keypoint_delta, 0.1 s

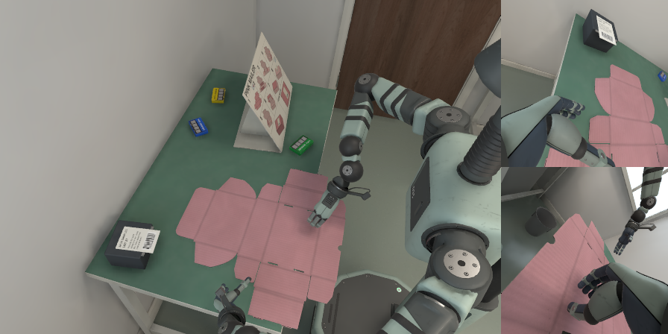R 223 1019 645, -20 97 12, -58 -2 -82, 26, tips 13 20 104, 17 58 105, 3 58 105, -10 59 102. L -42 960 403, 40 28 87, 69 -72 -8, 81, tips 13 11 103, 18 -88 105, 3 -89 105, -11 -90 102. Base. Camera 1830, 0 76 65, 100 0 0

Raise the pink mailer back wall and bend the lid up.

R501513495501500499501501499t500500500i500500500m500501500r500500500 L505527495464435513488452525t500500500i500499500m500500500 B500500500
